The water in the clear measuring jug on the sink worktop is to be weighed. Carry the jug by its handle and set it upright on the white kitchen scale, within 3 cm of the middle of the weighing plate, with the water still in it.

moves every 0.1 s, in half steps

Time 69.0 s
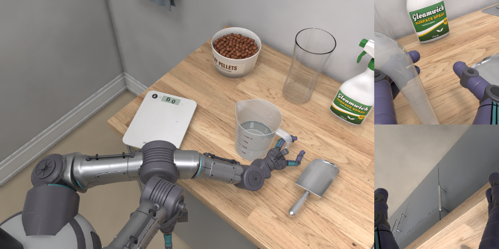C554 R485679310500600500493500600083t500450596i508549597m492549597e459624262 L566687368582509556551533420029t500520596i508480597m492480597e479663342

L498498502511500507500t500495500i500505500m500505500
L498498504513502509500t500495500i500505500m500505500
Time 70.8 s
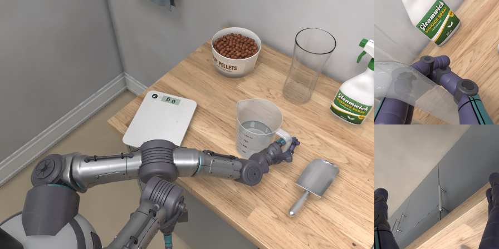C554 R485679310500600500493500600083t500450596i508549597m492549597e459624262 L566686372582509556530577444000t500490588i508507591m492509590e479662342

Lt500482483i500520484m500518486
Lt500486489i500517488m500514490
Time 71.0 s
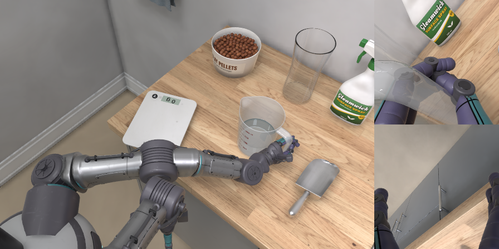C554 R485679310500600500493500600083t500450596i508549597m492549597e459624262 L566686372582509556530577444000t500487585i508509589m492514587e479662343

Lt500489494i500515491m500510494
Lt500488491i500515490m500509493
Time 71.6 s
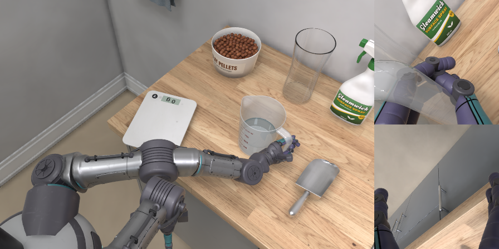C554 R485679310500600500493500600083t500450596i508549597m492549597e459624262 L566686372582509556530577444000t500487586i508509590m492516587e479662343

Lt500486487i500517486
Lt500487489m500509492
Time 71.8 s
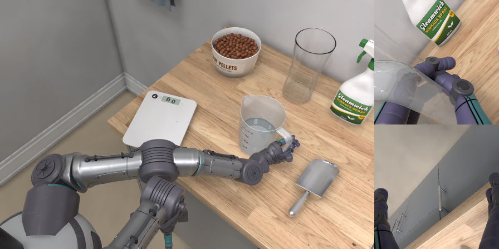C554 R485679310500600500493500600083t500450596i508549597m492549597e459624262 L566686372582509556530577444000t500487587i508509590m492516587e479662343

hold
L496496496t500486487
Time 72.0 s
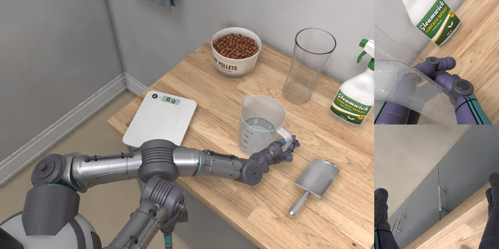C554 R485679310500600500493500600083t500450596i508549597m492549597e459624262 L566686372582509556530577444000t500487588i508510590m492517587e479662343

L491496493t500485486
L487496489i500517486
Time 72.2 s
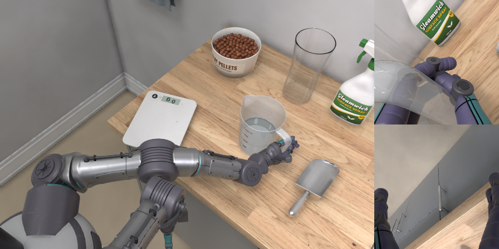C554 R485679310500600500493500600083t500450596i508549597m492549597e459624262 L565686371582509556530577444000t500487588i508510590m492517587e479660342

L485496487
L483496487i500516487
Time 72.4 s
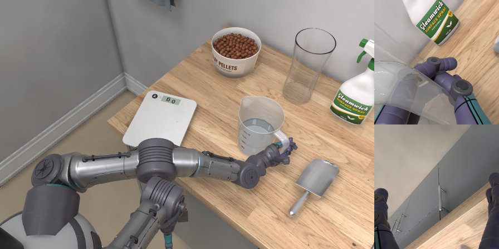C554 R485679310500600500493500600083t500450596i508549597m492549597e459624262 L563686370582509556530577444000t500487587i508511590m492517586e478658341

L483494485
L485492487
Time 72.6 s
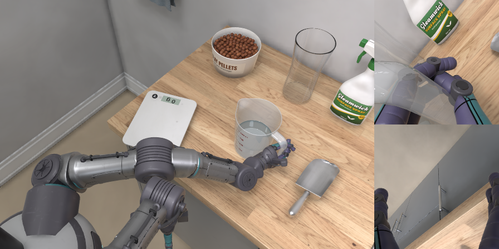C554 R485679310500600500493500600083t500450596i508549597m492549597e459624262 L562686368582508556530577444000t500486587i508510590m492518586e478656340

L491490493
L496484496
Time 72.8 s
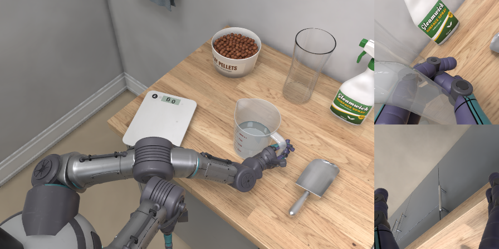C554 R485679310500600500493500600083t500450596i508549597m492549597e459624262 L561685368582508556531577444000t500486587i508510590m492518586e477654339

L496472498502500504500
L498462498
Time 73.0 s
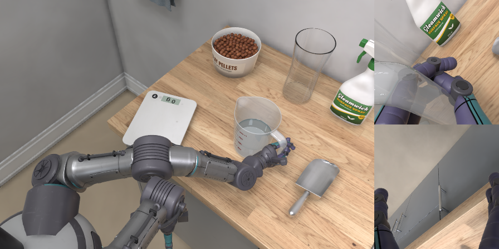C554 R485679310500600500493500600083t500450596i508549597m492549597e459624262 L561683368582508556530577444000t500486587i508510590m492519585e477653339

L498456500504500504500t500487487i500517486m500505495
L498460500t500488488
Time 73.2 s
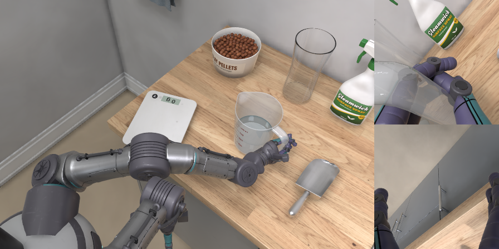C554 R485679310500600500493500600083t500450596i508549597m492549597e459624262 L561677368582508556530577444000t500486587i508511590m492519585e476650339

L498468500t500488489i500517485
L498480500502500504500
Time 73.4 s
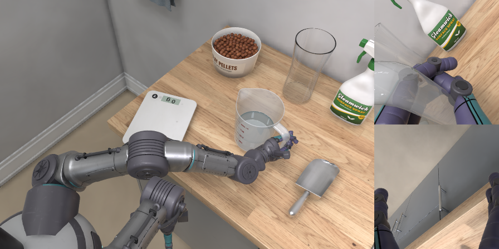C554 R485679310500600500493500600083t500450596i508549597m492549597e459624262 L561675368582508556530578444000t500486587i508511590m492519585e475649339

L498490500
L498494498502500504500t500487488i500516486
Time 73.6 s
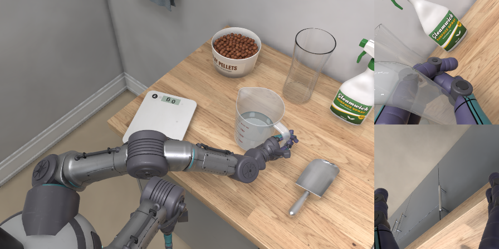C554 R485679310500600500493500600083t500450596i508549597m492549597e459624262 L561674368582508556530578445000t500486587i508511590m492519585e475648339

L498496498t500487487
hold
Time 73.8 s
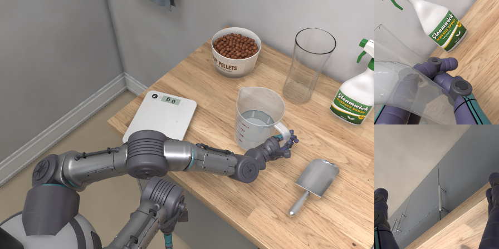C554 R485679310500600500493500600083t500450596i508549597m492549597e459624262 L561674367582509556530578445000t500486587i508511590m492519585e475648339

L494496502502498504500
L490494505502496504500t500488489
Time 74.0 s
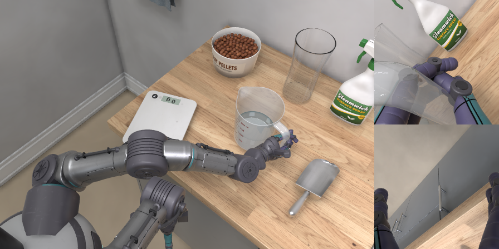C554 R485679310500600500493500600083t500450596i508549597m492549597e459624262 L561674368582509557530578445000t500486587i508511590m492519585e475648339

L485492509502492504500
L475492516502486502500
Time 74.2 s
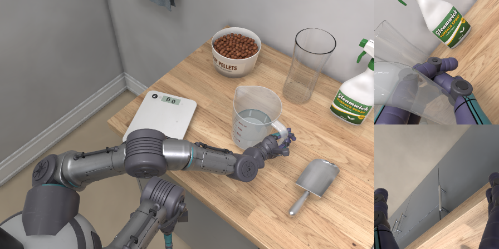C554 R485679310500600500493500600083t500450596i508549597m492549597e459624262 L559673369580509560532578446000t500486587i508511590m492519585e474647339

L466492523502480502500
L456496530502476504500t500487488
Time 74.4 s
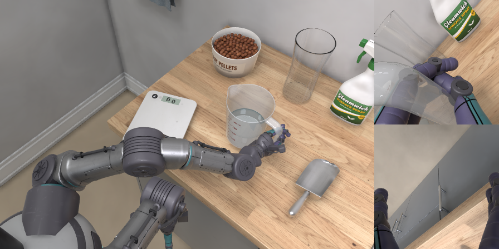C554 R485679310500600500493500600083t500450596i508549597m492549597e459624262 L555673372575509566536578449000t500486587i508511589m492519585e474645339

L449498536502472504500
L443498541502468504500
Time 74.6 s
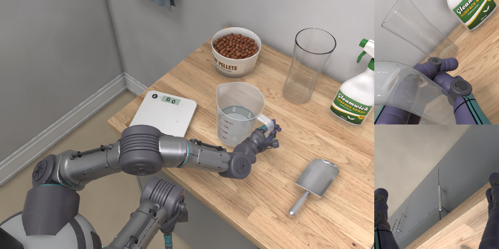C554 R485679310500600500493500600083t500450596i508549597m492549597e459624262 L550673376567509573541578453000t500486587i508511589m492519585e472643339

L437496543502466502500
L433498543502464504500e490482497
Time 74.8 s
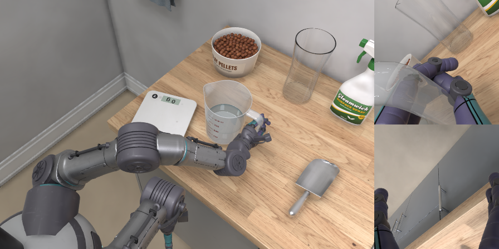C554 R485679310500600500493500600083t500450596i508549597m492549597e459624262 L543673381558508581547578459000t500486587i508511589m492519585e471641339

L431498546500464504500e490482499
L429498546500464504500
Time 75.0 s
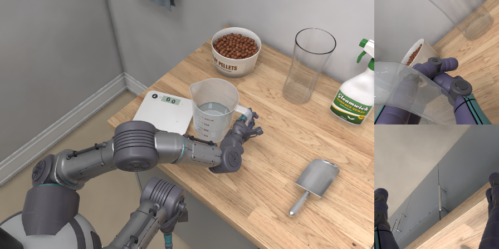C554 R485679310500600500493500600083t500450596i508549597m492549597e459624262 L536673386547509588552578465000t500486587i508511589m492519585e470639339

L427498546502464502500
L425498546502466504500
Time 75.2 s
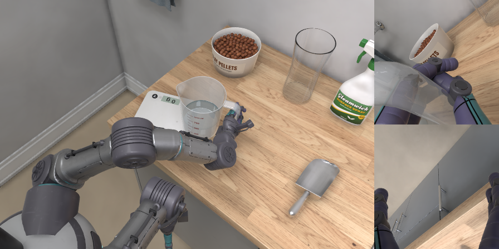C554 R485679310500600500493500600083t500450596i508549597m492549597e459624262 L530673390538508592555578470000t500486587i508511589m492519585e469638340

L425496546500466504500
L423498546500464504500
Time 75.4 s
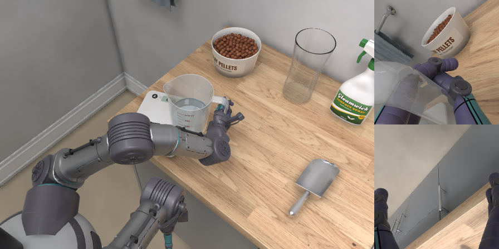C554 R485679310500600500493500600083t500450596i508549597m492549597e459624262 L520673397524508597559578479000t500486587i508511589m492519585e468636341

L423498546500464504500
L423498544500466504500
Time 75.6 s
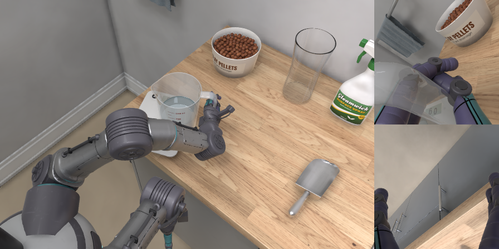C554 R485679310500600500493500600083t500450596i508549597m492549597e459624262 L512673402511508599561578487000t500485587i508511589m492519585e467635343

L427500540500470502500
L433504535498472502500
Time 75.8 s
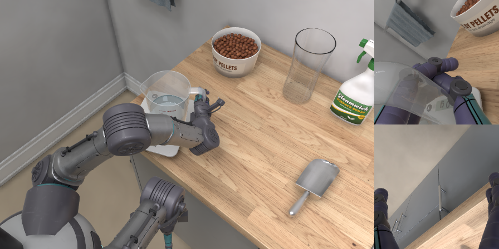C554 R485679310500600500493500600083t500450596i508549597m492549597e459624262 L504673406500507600563578494000t500485587i508511589m492519585e466634345

L442510531498476504500
L452514526500480504500
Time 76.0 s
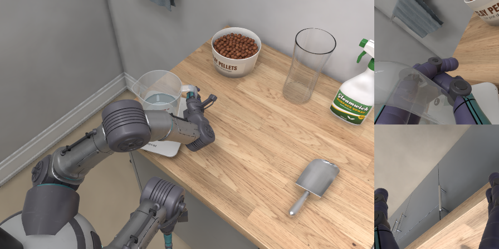C554 R485679310500600500493500600083t500450596i508549597m492549597e459624262 L498675410492507599563578499000t500485587i508511589m492519585e465633347

L463518517500484502500
L475520510498490504500
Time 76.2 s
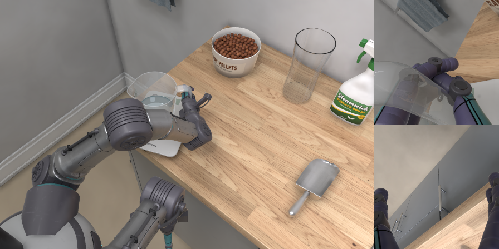C554 R485679310500600500493500600083t500450596i508549597m492549597e459624262 L495677411487507599563578503000t500485587i508512589m492519585e466634349

L486520505498494504500
L494518502496498502500
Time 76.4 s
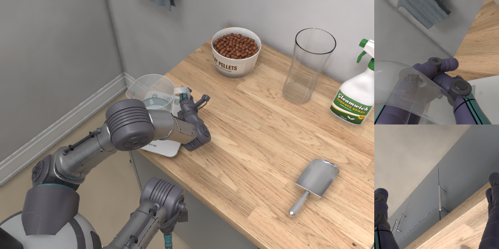C554 R485679310500600500493500600083t500450596i508549597m492549597e459624262 L493679412485507599563578504000t500485587i508512589m492519585e467636349

L498514500
L500510498496500504500
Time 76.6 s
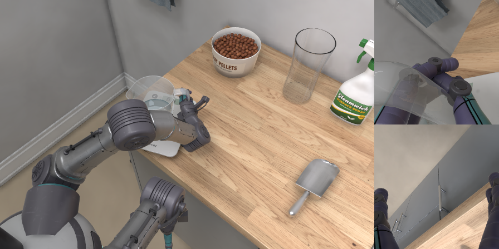C554 R485679310500600500493500600083t500450596i508549597m492549597e459624262 L493681412485508599563578503000t500485587i508512589m492519585e467636350

L500506498496500504500
hold
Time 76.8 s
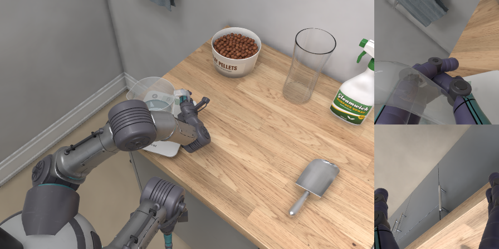C554 R485679310500600500493500600083t500450596i508549597m492549597e459624262 L494682412485508599563578503000t500485587i508512589m492519585e468637350

hold
hold
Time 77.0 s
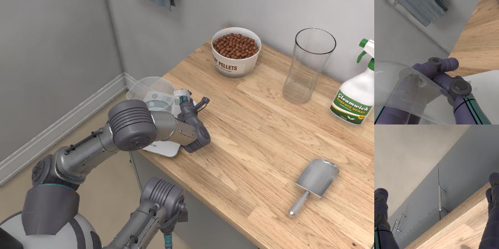C554 R485679310500600500493500600083t500450596i508549597m492549597e459624262 L494682412485509599563578503000t500485587i508512589m492519585e468637350

L500500500
L500504500
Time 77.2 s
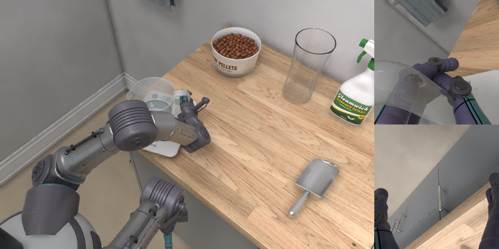C554 R485679310500600500493500600083t500450596i508549597m492549597e459624262 L494682412485509599563578503000t500485587i508512589m492519585e468637350

hold
L500502498
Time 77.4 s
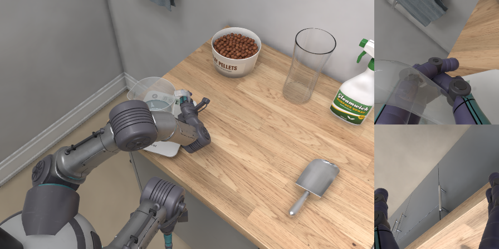C554 R485679310500600500493500600083t500450596i508549597m492549597e459624262 L494682412485509599562578502000t500485586i508512589m492519585e468637350

Lt500489490
hold
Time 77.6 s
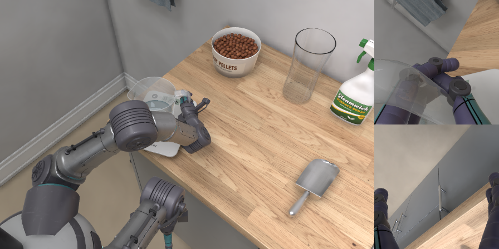C554 R485679310500600500493500600083t500450596i508549597m492549597e459624262 L494683412485509598562578502000t500485587i508512589m492519585e468638350

Lt500489489
hold
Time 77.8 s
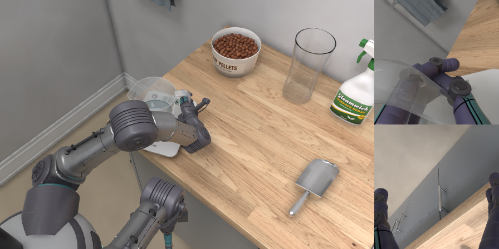C554 R485679310500600500493500600083t500450596i508549597m492549597e459624262 L494683412485509598562578502000t500485587i508512589m492519585e468638350

hold
L496498498500500500500i500515488
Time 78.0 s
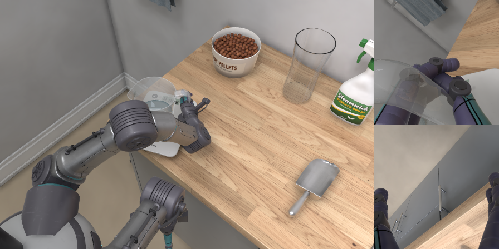C554 R485679310500600500493500600083t500450596i508549597m492549597e459624262 L494683412485509598562578502000t500485586i508512589m492519585e468638350

L494496498500500496500t500489490
L492496499500500494500t500489491
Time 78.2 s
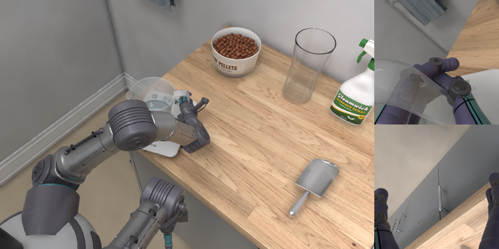C554 R485679310500600500493500600083t500450596i508549597m492549597e459624262 L493682412485510598565576502000t500485586i508512590m492519585e468637350

L494498498503500490500t500491492i500512490m500504496
L498500500505500484500t500497498i500504497m500501499
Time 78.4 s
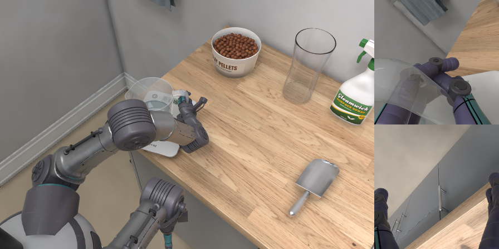C554 R485679310500600500493500600083t500450596i508549597m492549597e459624262 L493682412486509599568573503000t500485587i508512590m492519585e467637350

L500500500504498480500t500500499i500500499m500499500
L502502500502498480500t500501499i500499500
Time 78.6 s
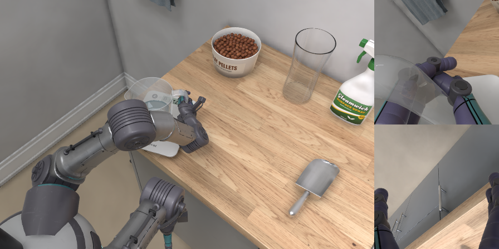C554 R485679310500600500493500600083t500450596i508549597m492549597e459624262 L493682412486509599574567505000t500485587i508510591m492518586e467637350

L504502500502498480500m500499500
L504502502502498480500t500502500i500500499m500499500
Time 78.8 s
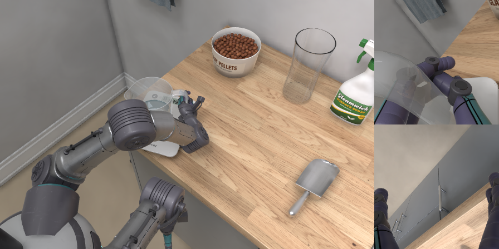C554 R485679310500600500493500600083t500450596i508549597m492549597e459624262 L493682412486509599579561506000t500485585i508509591m492518585e468637350

L504500502504498480500t500507504i500495502m500492505
L504500502504498478500t500516508i500486504m500482508
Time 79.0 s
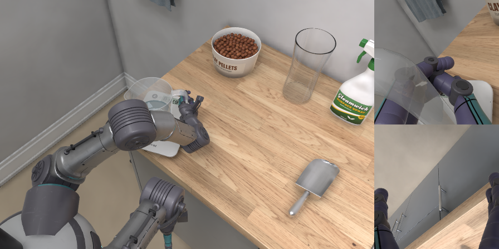C554 R485679310500600500493500600083t500450596i508549597m492549597e459624262 L493682412486509599583555507000t500486585i508508591m492517585e468637350

L504502502504498478500t500521509i500478505m500476510e506506494
L504502502504496478500t500526510i500471505m500473510
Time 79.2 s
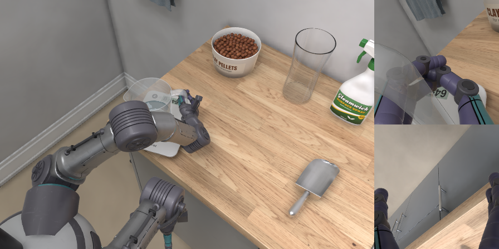C554 R485679310500600500493500600083t500450596i508549597m492549597e459624262 L494683412486509599588547508000t500494589i508499593m492507590e468638350

L504500500504496478500t500525507i500467503m500474508
L502500500502498478500t500525505i500479502m500476505
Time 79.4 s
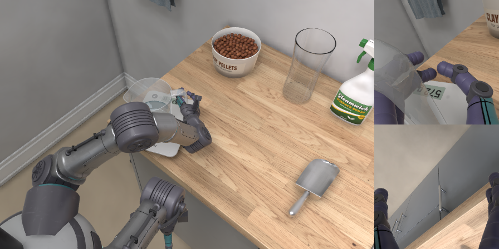C554 R485679310500600500493500600083t500450596i508549597m492549597e459624262 L494683412485509599591540510014t500510595i508479596m492492595e469638350

L502500500503498482500t500518502i500490500m500480502
L502500500503498486500t500514501i500495501m500484501
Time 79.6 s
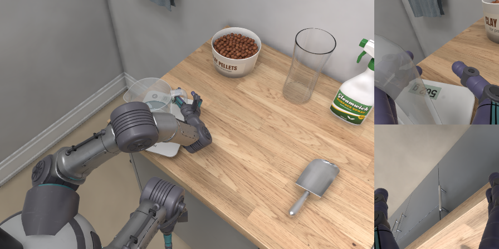C554 R485679310500600500493500600083t500450596i508549597m492549597e459624262 L495683412485509598593534511033t500521596i508475596m492480597e469638350

L502500500501500490500t500513500i500493501m500486500
L502500498t500510500i500493501m500490500
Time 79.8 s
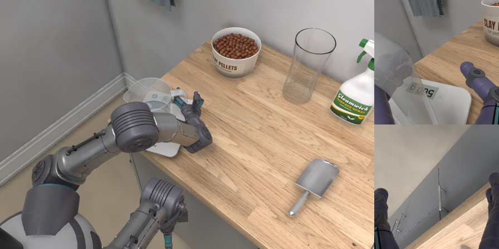C554 R485679310500600500493500600083t500450596i508549597m492549597e459624262 L495683412486509599595531511046t500529596i508471597m492472597e469638350

L501500492i500496500
L505498484t500502500i500499500
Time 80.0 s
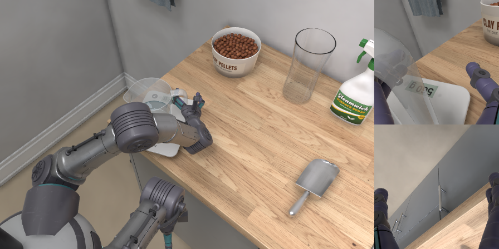C554 R485679310500600500493500600083t500450596i508549597m492549597e459624262 L495683411486509599595531511053t500532596i508468597m492469597e469638350

L506498475m500499500
L507498463
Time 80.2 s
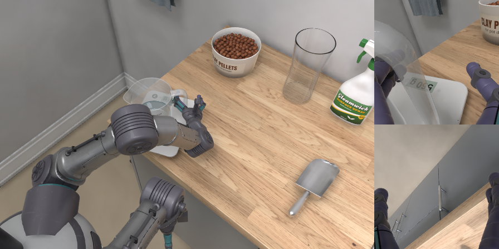C554 R485679310500600500493500600083t500450596i508549597m492549597e459624262 L496683408486509599595531511053t500532596i508468597m492468597e469638348

L506500453
L507498443
